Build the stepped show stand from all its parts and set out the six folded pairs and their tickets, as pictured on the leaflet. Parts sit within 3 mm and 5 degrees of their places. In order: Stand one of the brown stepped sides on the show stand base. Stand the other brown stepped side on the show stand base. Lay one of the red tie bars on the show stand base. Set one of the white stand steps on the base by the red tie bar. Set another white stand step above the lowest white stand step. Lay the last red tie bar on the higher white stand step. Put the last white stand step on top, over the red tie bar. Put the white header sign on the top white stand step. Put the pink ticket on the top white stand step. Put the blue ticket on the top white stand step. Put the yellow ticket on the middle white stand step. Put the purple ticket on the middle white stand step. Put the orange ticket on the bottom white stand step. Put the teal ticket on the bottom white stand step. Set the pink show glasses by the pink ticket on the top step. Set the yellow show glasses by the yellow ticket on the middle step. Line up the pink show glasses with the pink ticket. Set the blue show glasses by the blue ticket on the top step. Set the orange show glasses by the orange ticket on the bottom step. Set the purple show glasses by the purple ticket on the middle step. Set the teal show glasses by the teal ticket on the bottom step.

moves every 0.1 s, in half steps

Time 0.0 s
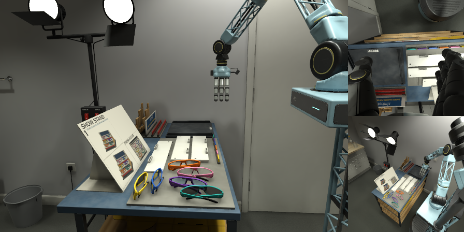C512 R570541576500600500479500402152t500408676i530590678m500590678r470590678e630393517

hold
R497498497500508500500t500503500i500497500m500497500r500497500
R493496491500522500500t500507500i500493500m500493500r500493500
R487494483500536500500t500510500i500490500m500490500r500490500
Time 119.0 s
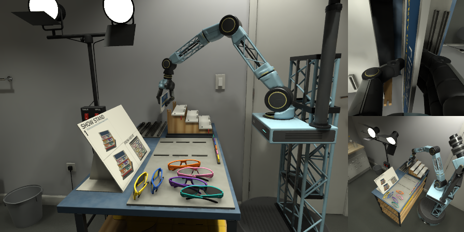C512 R483557640484599502402484511000t500487675i530510678m500510678r470510678e587440589

R574442489499500496500
R558478492
R543508494499500496500
R520512497
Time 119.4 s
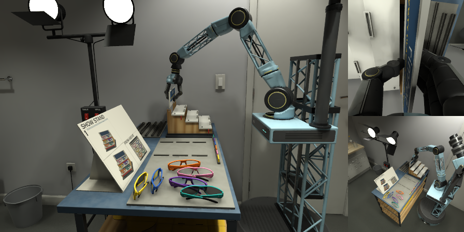C512 R496551638486599502402485511000t500487675i530510678m500510678r470510678e597434585

R507504498
hold
hold
R498506499
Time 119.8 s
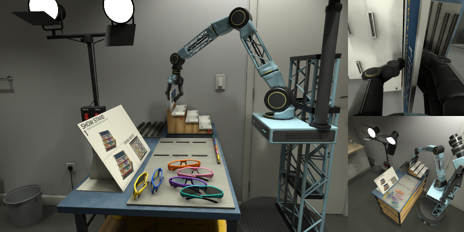C512 R497552638486599502402486511000t500487675i530510678m500510678r470510678e597434584

R498512499498500499500
R497510501
R495502502
R493500502
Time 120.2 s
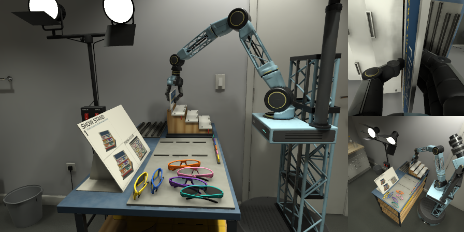C512 R497554638487599501401487511000t500487675i530510678m500510678r470510678e596435585

R492498504
R494498504
R494500504
R496506501
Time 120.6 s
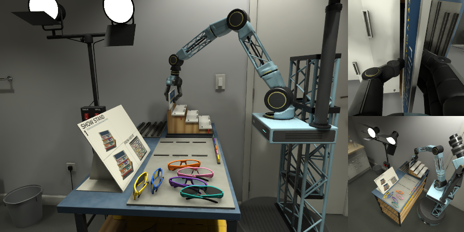C512 R495554639487599501401487511000t500487675i530510678m500510678r470510678e595435586

R499514497
R501516498
R500514500
R496508501
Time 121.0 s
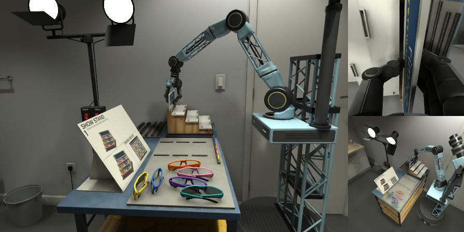C512 R495557638487599501401487511000t500487675i530510677m500510678r470510678e593436587

R494504500
R491506501
R493504502
R498504499
